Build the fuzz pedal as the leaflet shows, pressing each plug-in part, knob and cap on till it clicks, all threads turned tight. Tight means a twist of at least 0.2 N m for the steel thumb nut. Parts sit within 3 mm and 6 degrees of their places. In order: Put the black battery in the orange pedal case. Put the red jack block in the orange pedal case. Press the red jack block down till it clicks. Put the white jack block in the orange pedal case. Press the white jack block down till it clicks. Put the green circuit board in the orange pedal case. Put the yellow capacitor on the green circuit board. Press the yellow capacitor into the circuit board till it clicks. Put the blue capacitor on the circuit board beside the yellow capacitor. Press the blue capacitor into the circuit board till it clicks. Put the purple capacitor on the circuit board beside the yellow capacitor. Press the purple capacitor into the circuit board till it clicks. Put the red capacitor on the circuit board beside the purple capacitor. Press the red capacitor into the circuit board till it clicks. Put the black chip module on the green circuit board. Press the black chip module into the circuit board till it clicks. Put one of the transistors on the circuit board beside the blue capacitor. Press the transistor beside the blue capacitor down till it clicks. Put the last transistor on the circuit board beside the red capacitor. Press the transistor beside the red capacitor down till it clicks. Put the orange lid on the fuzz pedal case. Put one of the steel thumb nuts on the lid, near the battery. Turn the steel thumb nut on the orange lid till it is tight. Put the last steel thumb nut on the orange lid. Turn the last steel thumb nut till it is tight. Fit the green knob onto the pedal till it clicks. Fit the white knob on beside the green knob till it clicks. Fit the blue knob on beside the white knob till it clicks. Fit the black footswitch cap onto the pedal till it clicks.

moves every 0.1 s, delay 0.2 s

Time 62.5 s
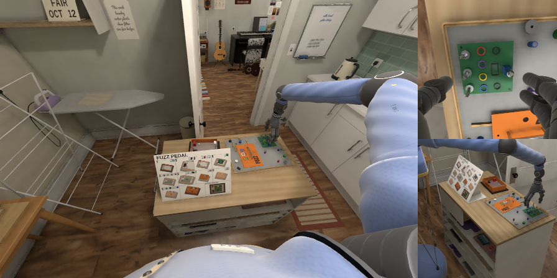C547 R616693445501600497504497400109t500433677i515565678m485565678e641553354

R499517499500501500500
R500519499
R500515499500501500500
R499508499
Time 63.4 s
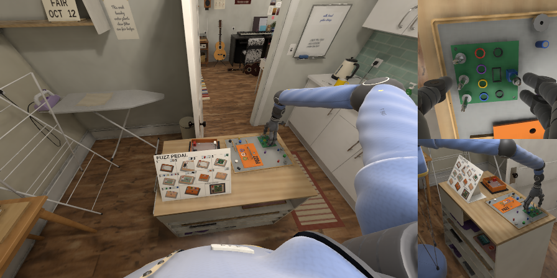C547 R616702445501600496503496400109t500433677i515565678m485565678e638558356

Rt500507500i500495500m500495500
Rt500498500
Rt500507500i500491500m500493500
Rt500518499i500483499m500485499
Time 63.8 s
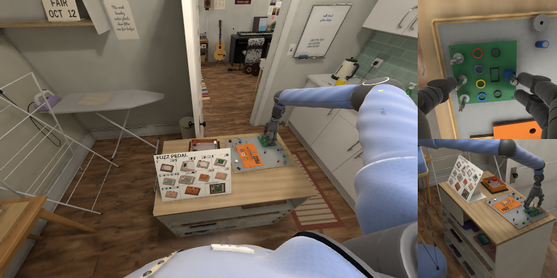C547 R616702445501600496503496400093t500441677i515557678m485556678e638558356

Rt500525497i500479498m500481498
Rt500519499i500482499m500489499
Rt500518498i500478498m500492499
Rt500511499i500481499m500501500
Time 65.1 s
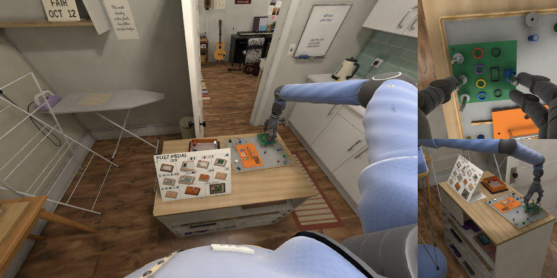C547 R611693444500600496502496400087t500442677i515556678m485547678e640553354

R448493491500501500500t500503500
R448494490500502500500
R449493490t500504500
R448492490499501500500
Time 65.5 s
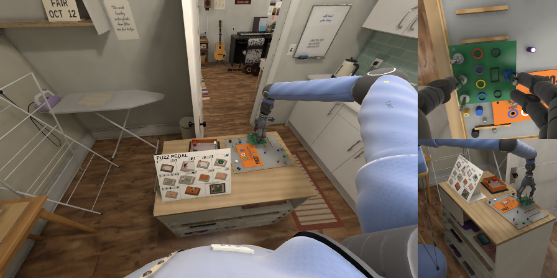C547 R587690440501600497500497400088t500441676i515555678m485548678e634552359

R448493490499502500500
R447493491
R448493491500501501500e475499515
R448493491500502501500e473498516
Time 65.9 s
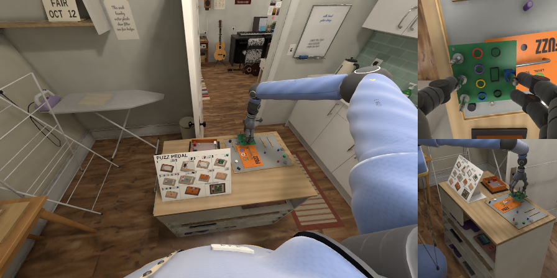C547 R565687436501600496497496400088t500441676i515555678m485549678e626553364

R449492490e473501514
R448493490500501500500e470503515
R449494490500502500500
R448493490
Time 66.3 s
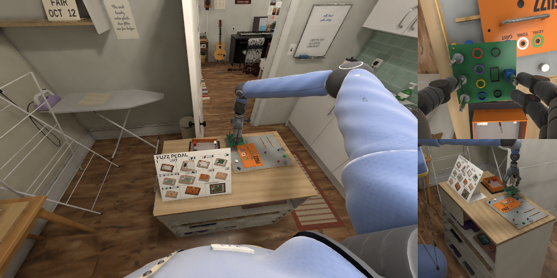C547 R545685433500600496495496400088t500441676i515555678m485549678e617551368

R448493491500501500500
R448492491500502500500
R448493491
R448494490500501500500
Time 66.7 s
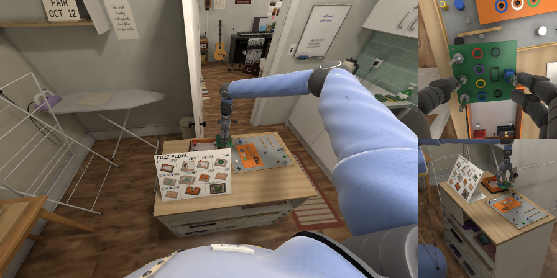C547 R520683428500600496492496400088t500441676i515555678m485549678e601553375

R448494490500501500500
R452496491501502500500e462502510
R465506493e471506506
R480515496e481512503
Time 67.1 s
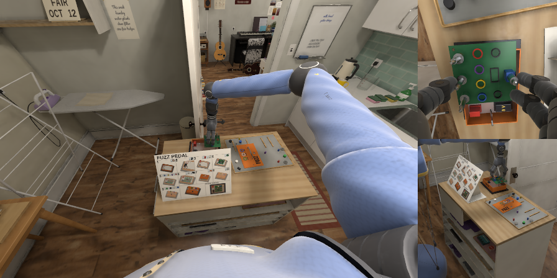C547 R499681424500600496490496401088t500441676i515555678m485549678e585554379

R493513498e491510501
hold
R500498499
hold
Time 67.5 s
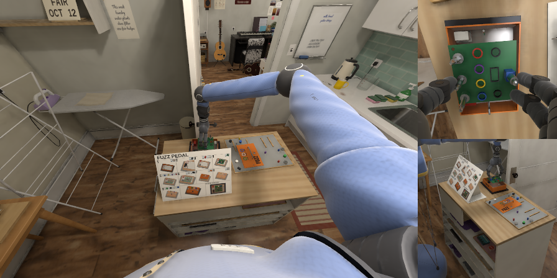C547 R491686423500600497489497401088t500441676i515555678m485549678e580556380

R499500498
R499510498500501501500
R500520497499501502500
R502524497499500503500
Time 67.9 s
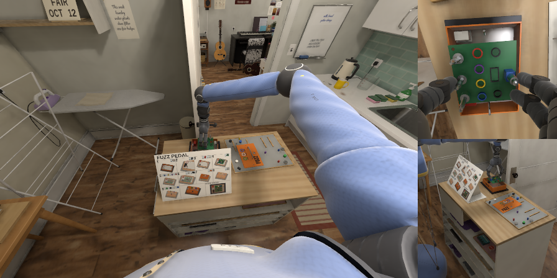C547 R491686423500600497489497401088t500441676i515555678m485549678e580558380

R502521498500500503500
R501517498
R499513498
R498506499
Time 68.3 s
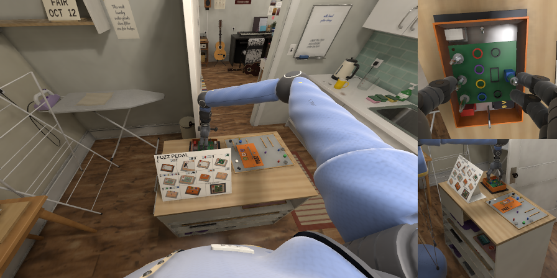C547 R492695422497600495488495401088t500441676i515555678m485549678e582563379

hold
hold
hold
hold
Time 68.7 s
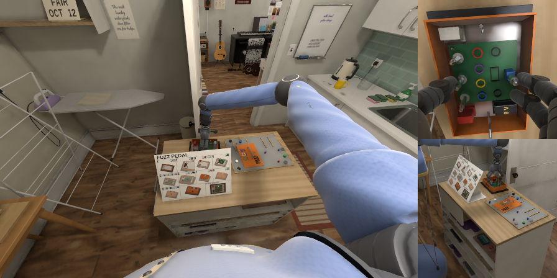C547 R492699422496600496488495401088t500441676i515555678m485549678e582566379

R499499498
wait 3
R500499499t500502500i500496500
Rt500499500i500500501
Rt500498500i500502500m500502500
Rt500497500i500503500m500503500
Rt500496500i500505500m500505500
Rt500496500
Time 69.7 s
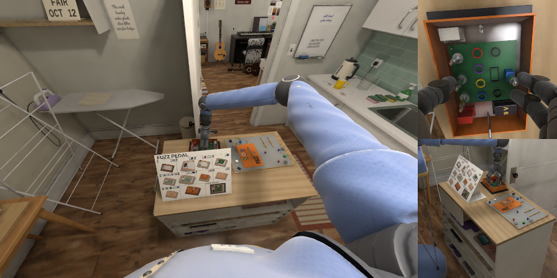C547 R492700422496600496488495401091t500439676i515556679m485549678e582566379

Rt500495500i500506500m500503500
Ri500508500
Rt500494500
Ri500510499
Rt500493499i500511499
Rt500492499i500512499
Ri500513499
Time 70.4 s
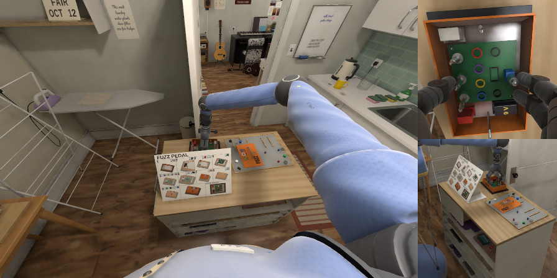C547 R492699422496600496488495401094t500439677i515556679m485554678e582566379

Rt500491499i500514499
Rt500490499i500515499
Rt500489498i500516498
Ri500517498
Rt500488498i500518498
Rt500487498i500519498
Ri500520498
Rt500486498i500521497
Rt500485498i500522497
Ri500523497
Rt500484498i500524497
Rt500483498i500525497
Ri500526496
Rt500482498i500527496
Rt500481498i500528496
Ri500529495
R499499499t500480497i500530495
Rt500479497i500531495
Rt500479496i500532494
Rt500478496i500533494
R499498499i500534494
R499493499t500477496i500535494
R499485499t500476495i500536493
R499472499i500537493
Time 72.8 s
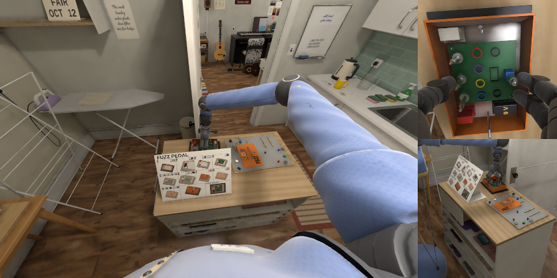C547 R492699422496600496488495401094t500438677i515556679m485554678e582566379

R500461499t500478496i500518496
R506463501501505500500t500518502i500485503m500491500e511478499
R517478505503512500500t500529504i500477505m500488500e520488496
R525492509504518501500t500525503i500479504m500488500
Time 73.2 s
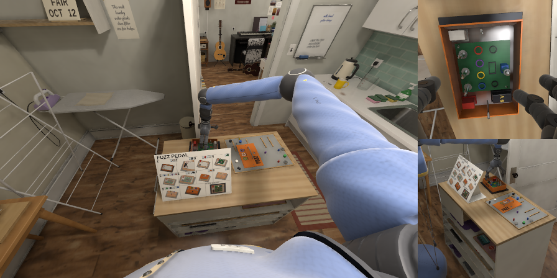C547 R493685423496600497486496401127t500419674i515584674m485552678e586557379

R528498509505521502500t500509501i500484502m500488501
R529501510505521502500t500500501i500486500m500488500
R529503510505521502500t500499500i500488500m500488500
R529503511506522503500t500505500i500488500m500488500
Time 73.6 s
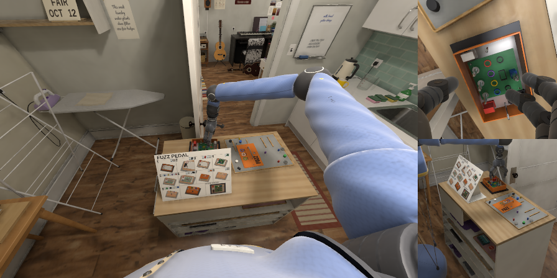C547 R505684427494600505458502409084t500442677i515560678m485537678e599559375

R530502510506522504500t500510499i500488500m500488500
R531503509505522504500t500511500i500488500m500489500
R531503510505522505500t500512500i500488500m500495500e530508486
R530503511506521506500t500512500i500488500m500496500
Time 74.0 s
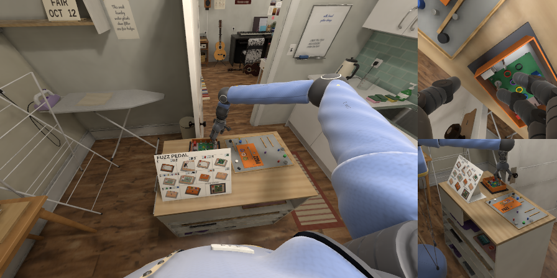C547 R518686433492599515430505429062t500450677i515545678m485523678e614563370

R530503511505521506500t500512500i500488500
R530503510505521506500t500512500i500488500
R530504510505521507500t500512500i500488500
R530503511505521508500t500513500i500488500
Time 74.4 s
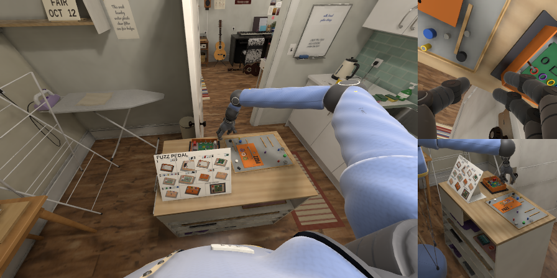C547 R530687438490597524412503452041t500462677i515533678m485519678e623565365

R531504510505521508500t500512500i500495500e526511481
R531503511505521508500t500506500i500495500e526510480
R530503510505520509500t500502499i500498499m500499499e526511479
R530503510505520510500t500505498i500494499m500496499e526511478
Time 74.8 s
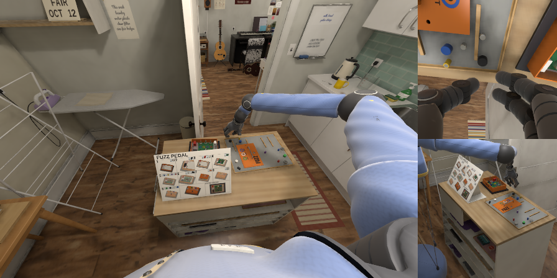C547 R543689444489594533402494482020t500477677i515522678m485519678e635570357

R530504510505520511500t500501500i500499500m500501500
R527505510505519510500m500501501
R524508508504516509500i500501501
R518511506503512507500m500501500
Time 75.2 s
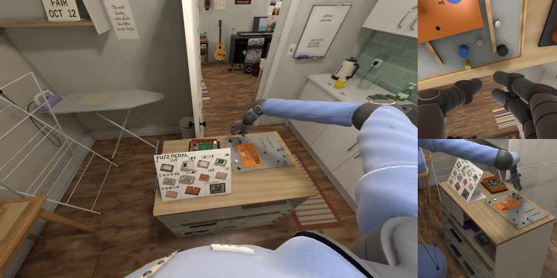C547 R556692449487589543403480512015t500480676i515518678m485518678e646574348

R511515503502507504500
R505513501502503502500
R501505500
hold
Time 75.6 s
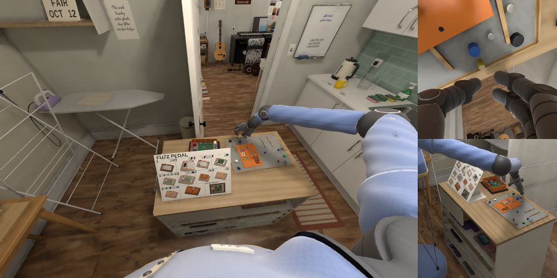C547 R563698452486587547408471526017t500479677i515519678m485519678e650579343

hold
hold
R499509500
R499518500e493508504
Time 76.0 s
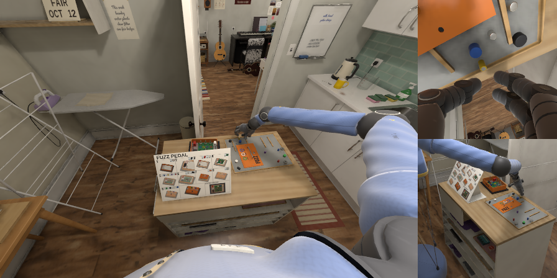C547 R563698452486586548408471526017t500479677i515519678m485519678e651580342

R499520500
R499515500
R499508499
hold
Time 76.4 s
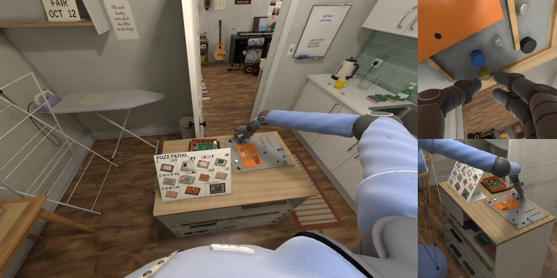C547 R563707453486586548408471526017t500479677i515519678m485519678e649583343

R499498498
Rt500504500i500495500m500496500
Rt500505500i500494500
Rt500505500i500494500m500495500
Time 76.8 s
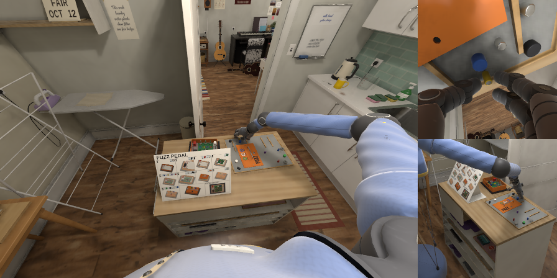C547 R563708452486586548408471526017t500479677i515519678m485519678e649584343

Rt500505500i500494500m500495500
Rt500505500i500494500m500495500
Rt500499500i500499499m500495500
Rm500495500
